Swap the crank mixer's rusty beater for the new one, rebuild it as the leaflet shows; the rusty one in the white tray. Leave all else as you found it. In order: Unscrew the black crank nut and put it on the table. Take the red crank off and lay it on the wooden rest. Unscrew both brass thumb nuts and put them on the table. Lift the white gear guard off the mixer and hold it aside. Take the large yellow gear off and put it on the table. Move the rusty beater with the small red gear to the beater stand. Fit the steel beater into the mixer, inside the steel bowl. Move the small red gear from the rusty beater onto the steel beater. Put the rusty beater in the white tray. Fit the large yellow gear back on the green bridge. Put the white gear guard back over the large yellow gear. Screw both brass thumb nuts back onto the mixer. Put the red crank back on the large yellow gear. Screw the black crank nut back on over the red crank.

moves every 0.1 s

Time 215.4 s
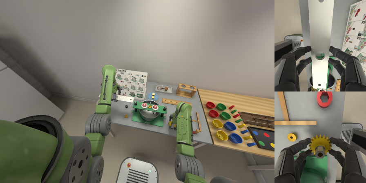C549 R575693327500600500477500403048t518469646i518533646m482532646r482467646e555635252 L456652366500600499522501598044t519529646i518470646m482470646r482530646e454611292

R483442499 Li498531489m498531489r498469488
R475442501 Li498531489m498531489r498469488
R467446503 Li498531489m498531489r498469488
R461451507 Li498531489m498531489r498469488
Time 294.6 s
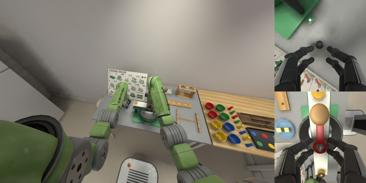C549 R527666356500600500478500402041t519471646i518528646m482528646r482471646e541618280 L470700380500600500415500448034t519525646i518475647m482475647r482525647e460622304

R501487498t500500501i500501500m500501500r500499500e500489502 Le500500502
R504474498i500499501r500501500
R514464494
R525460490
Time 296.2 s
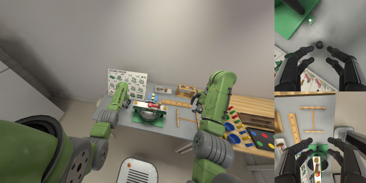C549 R601638331499600501478501402040t519472647i518528647m482528646r482472646e567602266 L469699380500600500415500448034t519525646i518475647m482475647r482525647e460623304

R525501490
R513500494
R504500497
hold
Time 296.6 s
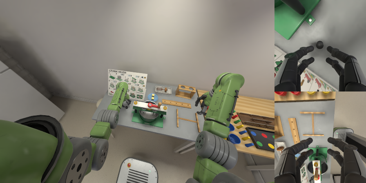C549 R606639329500600501478501402040t519472647i518528647m482528646r482472646e570602266 L469700380500600500415500448034t519525646i518475647m482475647r482525647e460622304

R499499499
hold
hold
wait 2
R498500499
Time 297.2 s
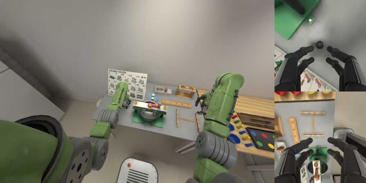C549 R606639329500600501478501402040t519472647i518528647m482528646r482472646e570602266 L469700380500600500415500448034t519525646i518475647m482475647r482525647e460622304

hold
R499499499
hold
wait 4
L500503499500499500500
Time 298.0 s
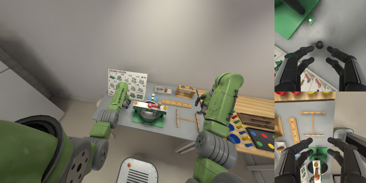C549 R606639330500600501478501402040t519472647i518528647m482528646r482472646e570602266 L469700380500600500415500448034t519525646i518475647m482475647r482525647e460622304

L501508500500498499500
L501515500
L500520500
L499516499
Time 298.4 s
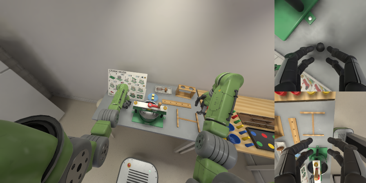C549 R606639330500600501478501402040t519472647i518528647m482528646r482472646e570602266 L470706380500600499416500446034t519525646i518475647m482475647r482525647e460623306

L500509499
L500504499
hold
hold
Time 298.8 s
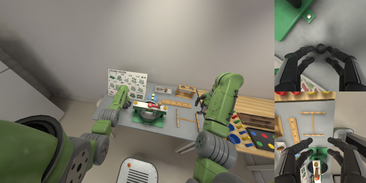C549 R606639330500600501478501402040t519472647i518528647m482528646r482472646e570602266 L470709380500600500416500446034t519525646i518475647m482475647r482525647e460624307

hold
Lt500497500i500503500m500503500r500497500
Lt500492500i500509500m500508500r500492500
Lt500493500i500506500m500506500r500494500
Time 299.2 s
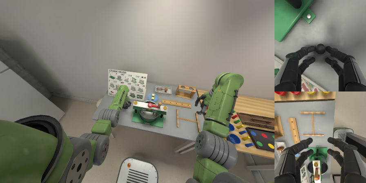C549 R606639330500600501478501402040t519472647i518528647m482528646r482472646e570602266 L470709380500600500416500446025t519520647i518479647m482479647r482521647e460624307

Lt500489496i500517494m500516494r500484494
Lt500476488i500536481m500535481r500465481
Lt500464477i500550463m500547465r500453465
Lt500462475i500551460m500538469r500462469
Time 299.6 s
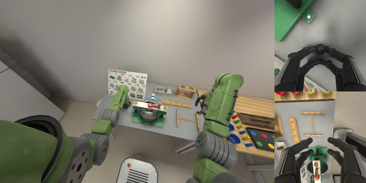C549 R606639330500600501478501402040t519472647i518528647m482528646r482472646e570602266 L470709380500600500416500446017t519516645i518483645m482495640r482505640e460624307

Lm500537470
Lt499463476r500463471
Li500551460
hold
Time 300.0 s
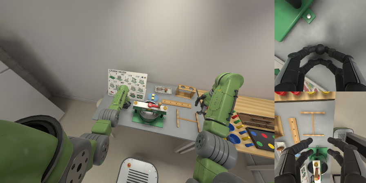C549 R606639330500600501478501402040t519472647i518528647m482528646r482472646e570602266 L470709380500600500416500446017t518516645i518483645m482495640r482504640e460624307

L499498499
L499489499
L500478498500498500500
L501465498500490500500
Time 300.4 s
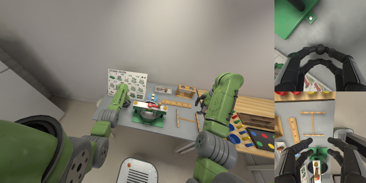C549 R606639330500600501478500402040t519472647i518528647m482528646r482472646e570602266 L470703380500600500418500443017t518516645i518483645m482495640r482504640e460623305

L503454497500480500500
L507447496500472500500
L511444493500466500500
L517444490499462500500
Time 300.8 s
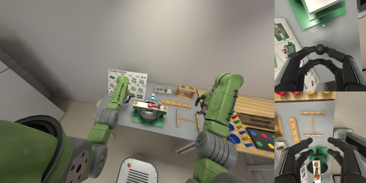C549 R606639330500600500478500402040t519472647i518528647m482528646r482472646e570602266 L474680378500600501450501413017t518516645i518483645m482495640r482504640e461616301

L523448487499460500500
L530453484499458500500
Re501501501 L536458480499457500500e513478492
L541464477499456499500e515487492
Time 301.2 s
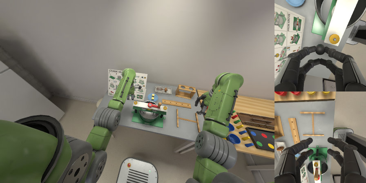C549 R606640330500600500478500402040t519472647i518528647m482528646r482472646e570603266 L488660371500600501511501401017t518516645i518483645m482495640r482504640e465606297

L545472475499457499500
L548480474499459500500e518495493
L550487473499460500500e520502494
L550494474499464500500e520500494
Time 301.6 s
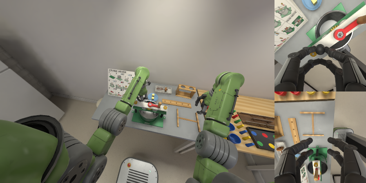C549 R606638330500600500478500402040t519472647i518528647m482528646r482472646e570602266 L509651360499600501566501425017t518516645i518483645m482495640r482504640e473602293

L548500475500468499500e519496494
L538507479500475499500e515498495
L526509485500483499500e510501497
L512509491500492499500
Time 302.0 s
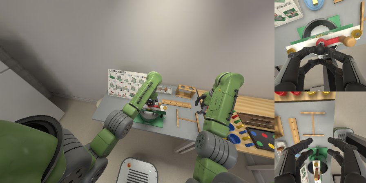C549 R606639330500600501478501402040t519472647i518528647m482528646r482472646e569602266 L524655352499600500587501451017t518516645i518483645m482495640r482504640e479602290

L502507497
L499504499t501463476i499551460
Li499551460
Li499551460
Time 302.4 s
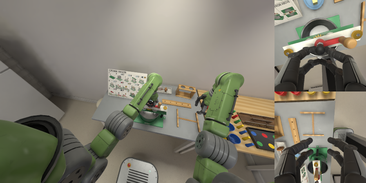C549 R606639330500600501478501402040t519472647i518528647m482528646r482472646e570602266 L525657352500600500587500451017t519516645i518483645m482495640r482504640e479603289

Li498551460
L499499499500499500500i499551460
Li499551460
Li499551460
Li499551460
Li499551460
Li499551460
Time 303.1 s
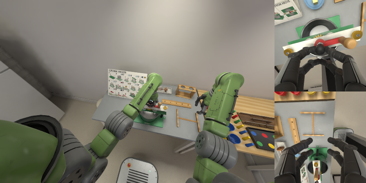C549 R606639330500600501478501402040t519472647i518528647m482528646r482472646e569602266 L524657352500600500588500452017t519516645i518483645m482495640r482504640e479603289

Li499551460
Li499551460
Li499551460
L498500499i499551460
Li499551460
Li499551460
Li499551460
Li499551460
Li499551460
L499500500i499551460
L499502500i499551460
L499504500i499551460
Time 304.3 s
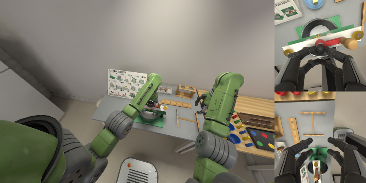C549 R606639330500600501478501402040t519472647i518528647m482528646r482472646e569602266 L524658352500600500588500452017t519516645i518483645m482495640r482504640e479604290

L499504499500500499500
L499503499
L499504499
L499504499
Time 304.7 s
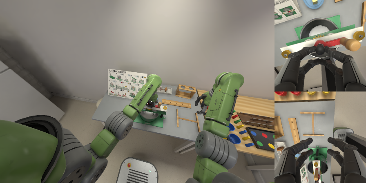C549 R606639330500600501478501402040t519472647i518528647m482528646r482472646e569602266 L525660352500600500588500452017t519516645i518483645m482495640r482504640e479605290

L499504499
L499503499
hold
hold
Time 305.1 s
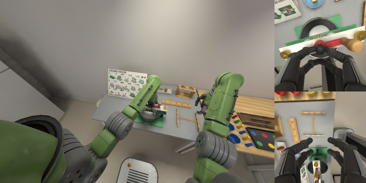C549 R606639330500600501478501402040t519472647i518528647m482528646r482472646e570602266 L525661352500600500588500452017t519516645i518483645m482495640r482504640e479605290

L496500502500523500500
L493500504500547500500
L493500506500555500500
L495500507500555500500
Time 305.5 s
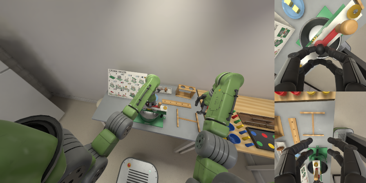C549 R606639330500600501478501402040t519472647i518528647m482528646r482472646e570602266 L523661354500600500540500408017t519516645i518483645m482495640r482504640e479607291

L497500508500555500500
L498500508500555500500
L500500508500555500500
L502500508500555500500
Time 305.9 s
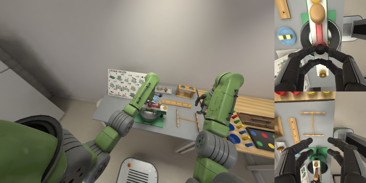C549 R606639330500600501478501402040t519472647i518528647m482528646r482472646e570602266 L523661358500600500458500409017t519516645i518483645m482495640r482504640e480610294

L503500507500555500500
L505500506500555500500
L506500504501555500500
L507500503501554500500
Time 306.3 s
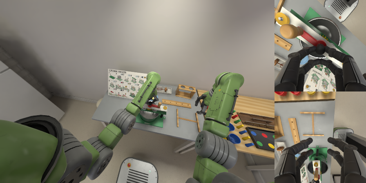C549 R606639330500600501478501402040t519472647i518528647m482528646r482472646e569602266 L525661360500600500404500470017t519516645i518483645m482495640r482504640e482612297

L507500501500555500500
L507500499500555500500
L507500498501555500500
L506500496501555500500
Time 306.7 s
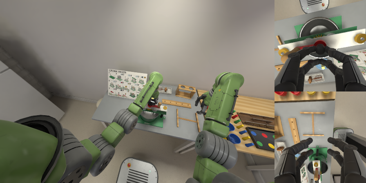C549 R606639330500600501478501402040t519472647i518528647m482528646r482472646e569602266 L529661360500600500414500551017t519516645i518483645m482495640r482504640e485615298

L505500494500554500500
L504500493500555500500
L503500492500555500500
L501500492500555500500
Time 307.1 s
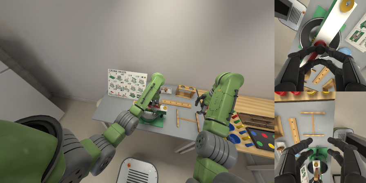C549 R606639330500600501478501402040t519472647i518528647m482528646r482472646e569602266 L531661357500600500480500598017t519516645i518483645m482495640r482504640e486618297

L499500491500555500500
L498500491501555500500
L496500492500555500500e497506496
L494500493500555500500
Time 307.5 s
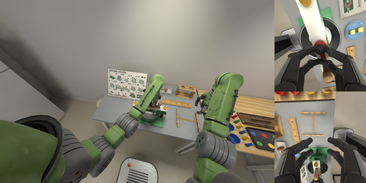C549 R606639330500600501478501402040t519472647i518528647m482528646r482472646e569602266 L530661354500600500551500586017t519516645i518483645m482495640r482504640e485622295

L493500494500555499500
L492500495500555500500
L491500497500555500500
L491500498500551500500
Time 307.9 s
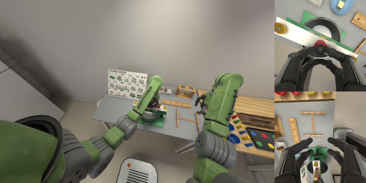C549 R606639330500600501478501402040t519472647i518528647m482528646r482472646e570602266 L527662352500600500600500510017t519516645i518483645m482495640r482504640e484625294

L494500499500532500500
hold
hold
hold
L499498500500498500500t500480491i500531485m500521488r500479488
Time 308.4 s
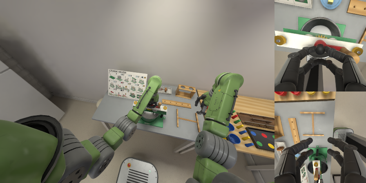C549 R606639330500600501478501402040t519472647i518528647m482528646r482472646e570602266 L526662352500600500600500491017t519516645i518483645m482495640r482504640e483627294

L499497500500496500500t500501500i500501500m500501500r500499500
L499497501500496499500i500499500m500499500r500501500
L499497502500496499500t500501500i500499500
L499497502500495500500t500501499i500499499m500499499r500501499
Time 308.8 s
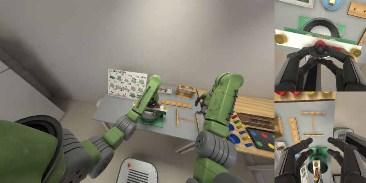C549 R606639330500600501478501402040t519472647i518528647m482528646r482472646e569602266 L526661352500600500600500496022t519518645i518480646m482493642r482506642e483626294

L499498502500492500500t500502500i500499500m500499500r500501500
L501498503500475500500t500505500i500496500m500490502r500511502
L502498504500456500500t500507501m500487504r500513504
L503498503500447500500t500504501m500487504r500513504
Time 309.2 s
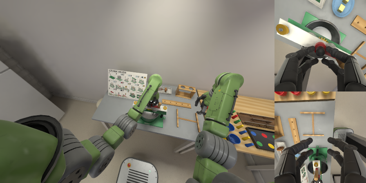C549 R606639330500600501478501402040t519472647i518528647m482528646r482472646e569602266 L527660354500600500594500534030t519523645i518478646m482485643r482514643e484623295

L502499502500446500500i500498500m500491503r500509503
L502499502501446500500
L501499502501446500500m500497501r500503501
L500500502500446499500r500502501
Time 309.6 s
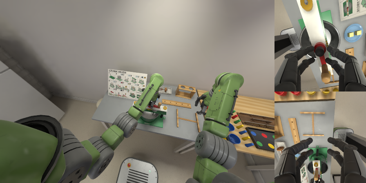C549 R606639330500600501478501402040t519472647i518528647m482528646r482472646e569602266 L529660355500600500539500592033t519525646i518476646m482477646r482523646e484619295

L499500503500446499500
L498499503500447500500r500501500
L498499503500446500500
L497499503500446500500
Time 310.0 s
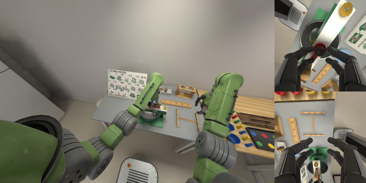C549 R606639330500600501478501402040t519472647i518528647m482528646r482472646e569602266 L529660357500600500459500591033t519525646i518476646m482476646r482524647e484614296

L496499502500447500500
L496499503500446500500
L496500504500446500500
L494499505500446500500
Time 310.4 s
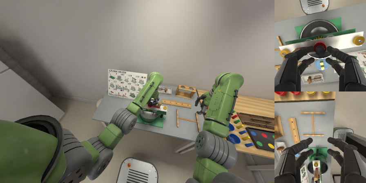C549 R606639330500600501478501402040t519472647i518528647m482528646r482472646e569602266 L528661359500600500405500532033t519525646i518476646m482476646r482524646e484609296

L492499505500446500500
L491499501501446500500
L491499497501446500500
L492499494500447500500
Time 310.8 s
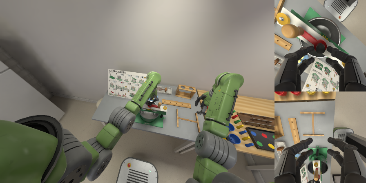C549 R606639330500600501478500402040t519472647i518528647m482528646r482472646e569602266 L524660360499600500412500452033t519525646i518476646m482476646r482524646e482605295

L493499493500447500500e496498496
L494499492500446500500e496503495
L496499492500446499500e496503495
L498499492500446499500e497500495
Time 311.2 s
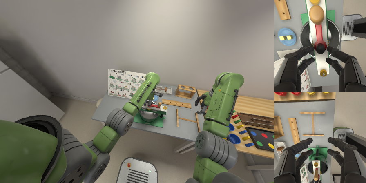C549 R606639330500600501478501402040t519472647i518528647m482528646r482472646e569602266 L522660358500600500466500406033t519525646i518476646m482476646r482524646e480604293

L499500491500446500500e498501495
L500501491500446500500
L502500491500446500500e500500497
L504500492500446500500e502503498
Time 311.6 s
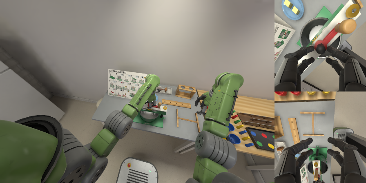C549 R606639330500600501478501402040t519472647i518528647m482528646r482472646e570602266 L523660354500600500554500416033t519525646i518476646m482476646r482524646e479604290

L504500494500450500500e502502499
L502500496500468500500e502500501
hold
L499500499
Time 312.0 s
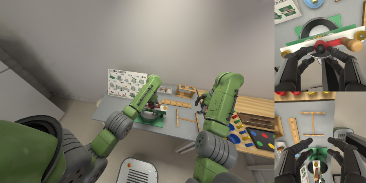C549 R606639330500600501478501402040t519472647i518528647m482528646r482472646e569602266 L524660352500600500587500452033t519525646i518476646m482476646r482524646e479605289

hold
Lt500498500i500502500m500502500r500498500
L499499499500502500500t500493500i500507500m500508500r500492500
L499499499500503500500t500489500i500511500m500511500r500489500
L498499499500504500500t499499500i500503500m500503499r500497499
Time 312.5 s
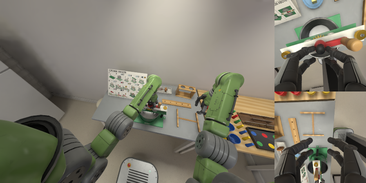C549 R606639330500600501478501402040t519472647i518528647m482528646r482472646e569602266 L524660352500600500586500449023t519519646i518481646m482482647r482518647e479605290

L498500499500504500500t499495498i500509497m500508497r500492497
L498500500500504500500t500489495i500517492m500515493r500485493
L498499500500507499500t500485494i500521491m500519492r500481492
L496499502500525499500m500513494r500487494
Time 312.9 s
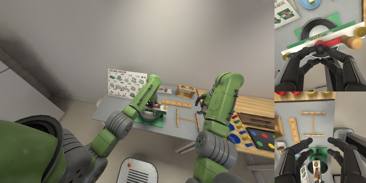C549 R606639330500600501478501402040t519472647i518528647m482528646r482472646e569602266 L524661352500600500582500442020t518518646i518483645m482494642r482506642e479605290

L494499504500544500500t500489496i500515495m500504499r500496499
L494499506500552500500t500491497i500513496m500501500r500498500
L496499507500554500500t500489497i500515495m500504499r500496499
L497499507501554500500t500487495i500517493m500507497r500493497
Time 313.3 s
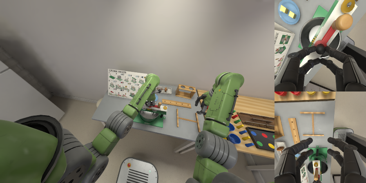C549 R606639330500600501478501402040t519472647i518528647m482528646r482472646e569602266 L522661355500600499522499402020t519519646i518483646m482494642r482507643e479608292

L499499507500554500500t500485494i500519492m500509496r500491496
L501499507500554500500t500484493i500521491m500511495r500489495
L502499507500554500500
L503499506500554500500r500490495
